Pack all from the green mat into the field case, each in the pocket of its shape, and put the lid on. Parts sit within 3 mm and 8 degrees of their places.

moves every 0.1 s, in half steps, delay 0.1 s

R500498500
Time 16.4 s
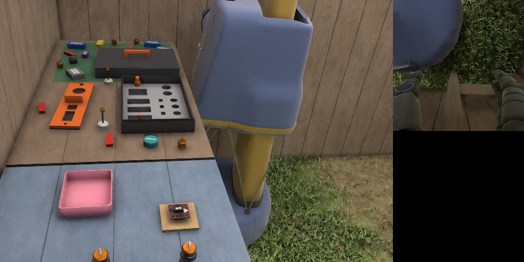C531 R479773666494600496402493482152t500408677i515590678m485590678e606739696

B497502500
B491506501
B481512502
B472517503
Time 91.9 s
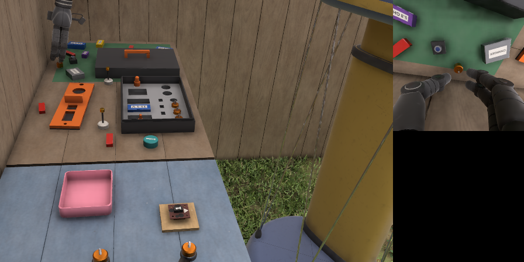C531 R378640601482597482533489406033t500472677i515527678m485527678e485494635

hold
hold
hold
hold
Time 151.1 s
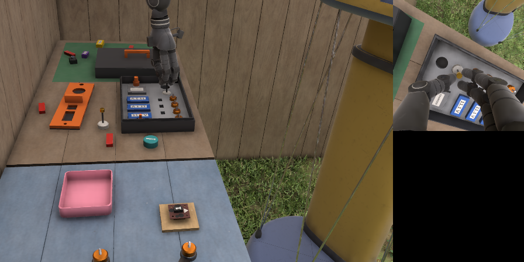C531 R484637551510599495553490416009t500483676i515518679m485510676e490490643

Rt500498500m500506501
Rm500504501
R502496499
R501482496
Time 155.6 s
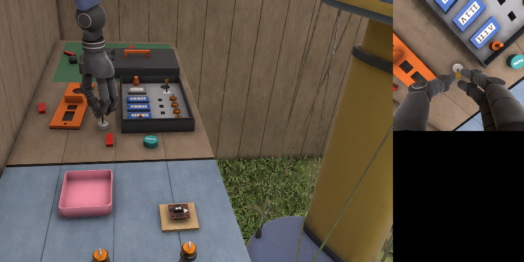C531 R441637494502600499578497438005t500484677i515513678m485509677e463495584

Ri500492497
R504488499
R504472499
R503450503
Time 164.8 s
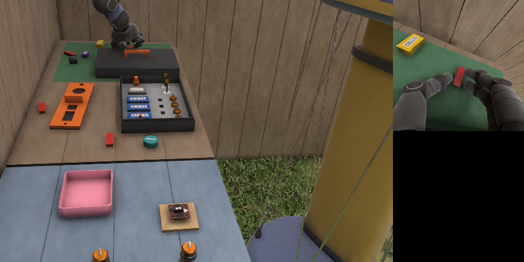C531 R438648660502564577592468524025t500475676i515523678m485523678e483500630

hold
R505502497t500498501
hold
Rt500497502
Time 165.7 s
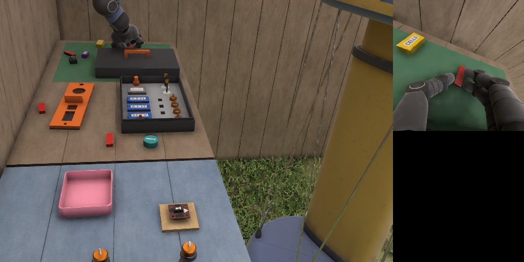C531 R437648660501564577592469525015t500481676i515519678m485519678e482501629

Rt500504501i500495500m500495500
Rt500499501i500495500m500500499
Rt500498500i500494500m500500499
Ri500494500
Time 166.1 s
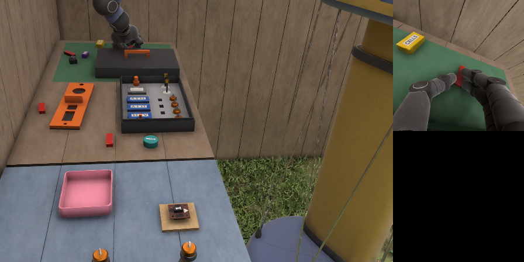C531 R438648660501564577592469525009t500484677i515513678m485518679e483501630

Rt500501500i500498500
Rt500503499i500499498m500497499
Rt500506498i500498498m500495498
R504496499t500507498i500496498m500493498
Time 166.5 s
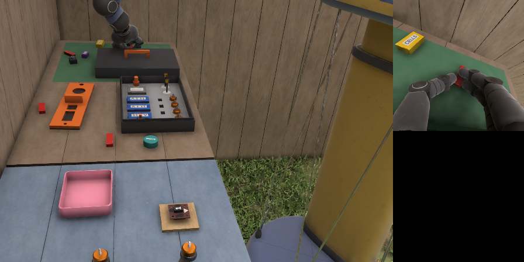C531 R438648660501564577592469525006t500485676i515508677m485518678e483501629

R504480499i500497499
R503460497t500504499i500499500m500494498
R505432491498498501500t500501500i500502501m500495499
R508412481494494500500i500503501
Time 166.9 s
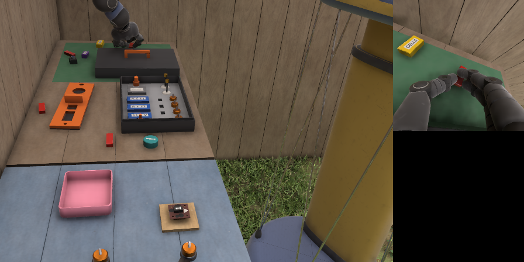C531 R438641659501565576592469526004t500486676i515506676m485519678e485496634

R517402459488488498500
R524404434482480499500i500501500m500495498
R531422407476472497500t500504499i500499500
R537448392471466493500t500504498i500498499m500494498
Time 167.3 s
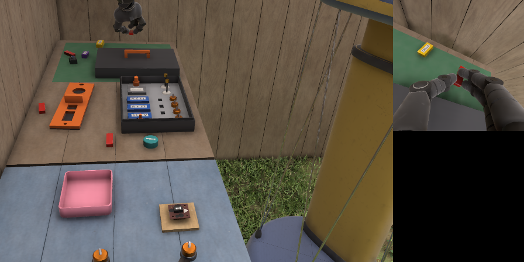C531 R442623646491575566586473542006t500485676i515508677m485518678e497484651

R538474382468462490500t500505498
R540488378466462489500t500506497i500498499m500493497e545484543
R540494378466462488500
R540496378465460483500i500498499m500492497
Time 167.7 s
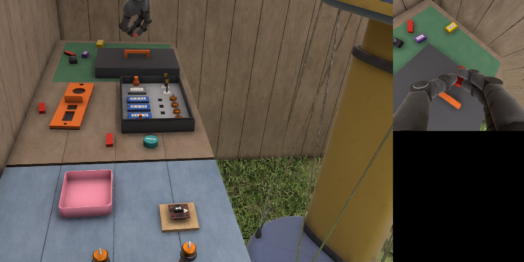C531 R449620620482588543569480570004t500486676i515506676m485518678e507481661

R540498378467460479500t500505498
R538496378469462480500
R538496376469462478500
R538498376470460474500
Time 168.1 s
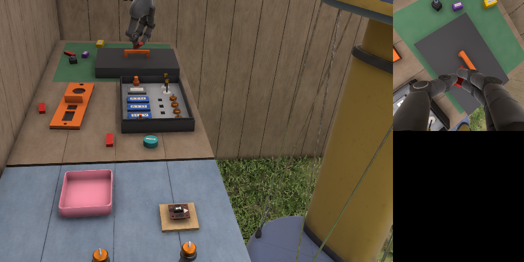C531 R457620594486597519544489589003t500486676i515505675m485518678e508481662

R536498375473460471500e466498473
R534498375475460471500e451494456
R534498375478460470500
R536498375478460468500
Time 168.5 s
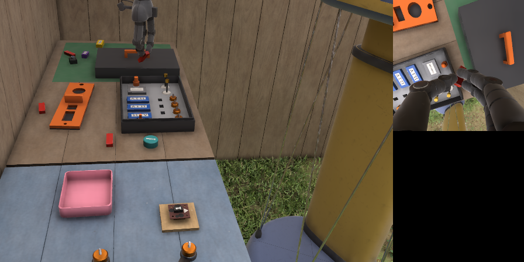C531 R464620568504600501514499599003t500486676i515505675m485518678e498480653

R538498376481462465500
R534498375484462464500e415506394
R534500376488462465500e414506379
R533500378490462465500e415512367
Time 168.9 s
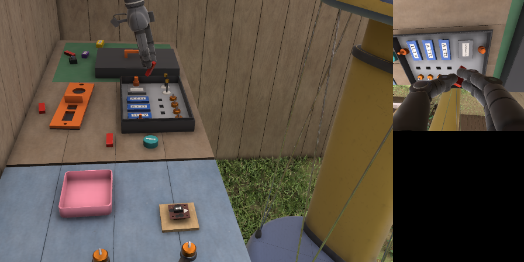C531 R472620542529596495487509599003t500486676i515505675m485518678e481481632

R533500385494464467500e423522361
R532502390495466469500t500502500i500501501m500493498e435534363
R530508396498468472500t500500501i500503501m500494498
R530520403500472473500t500501500
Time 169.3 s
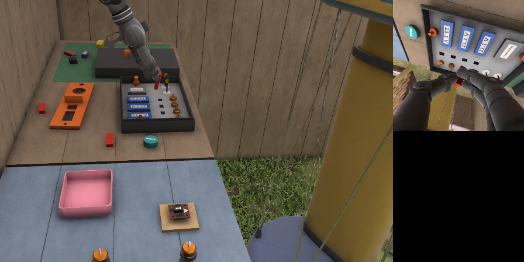C531 R478621518551586502466518592005t500485677i515506676m485518678e467486602

R528528408501474475500i500502501m500495499e464558353
R524544428500478479500m500496499e475552365
R517554451500484485500e485538386
R508546475e493528429
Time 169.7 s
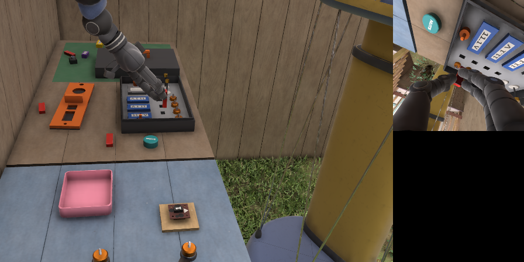C531 R483630503563577512454524586006t500485677i515508677m485518678e461496574

R504534493500498500500e499522464
R503516503t500504498i500499500m500495498e500512487
Rt500503499
hold
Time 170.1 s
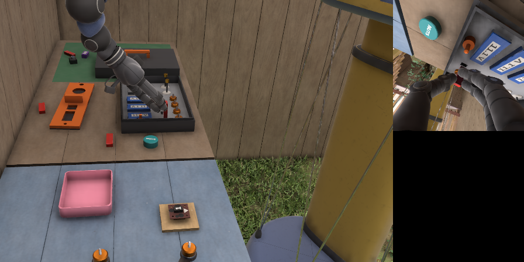C531 R483635502563577513454524585005t500485676i515508677m485518678e461498570

hold
R501500498496498501500i500501500m500496499
R499504498493496502500
R500506500
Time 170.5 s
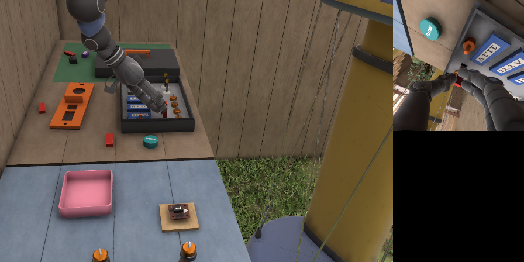C531 R483636502562578512452526584006t500485677i515508677m485518678e461498571

R502504501498498501500
R502504499
R502504499
hold
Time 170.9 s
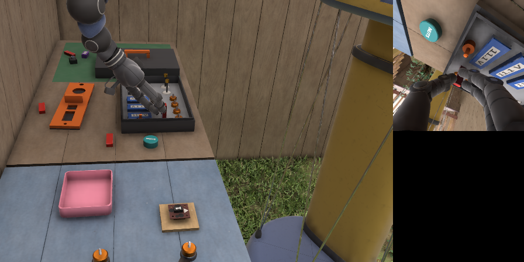C531 R483637502562578511451526583006t500485677i515508677m485518678e461499571

hold
hold
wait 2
R504498501
hold
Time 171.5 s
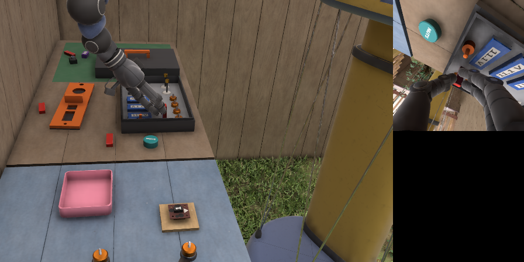C531 R483637502562578511451526583006t500485677i515508677m485518678e461499571

hold
hold
R502502499
R502506499
R504510499
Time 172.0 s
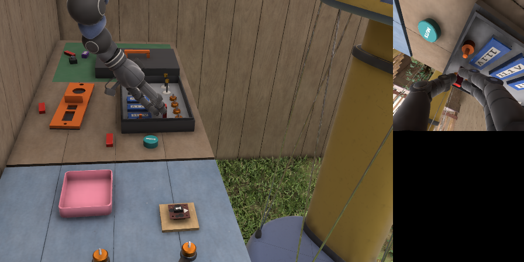C531 R483638502562578511451526583006t500485677i515508677m485518678e461500570

R504508501
R504504501
hold
hold
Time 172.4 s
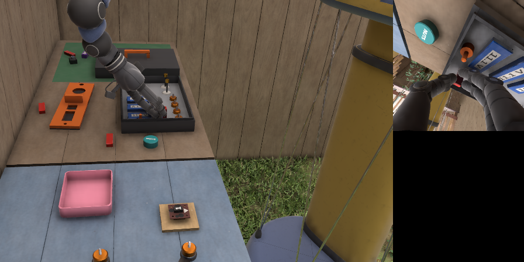C531 R483640502562578511451526583006t500485677i515508677m485518678e461501570

hold
Rt500501499m500498499
Rt500501500m500499500
Rt500498500i500502500m500502500
Rt500497500i500503500m500503500
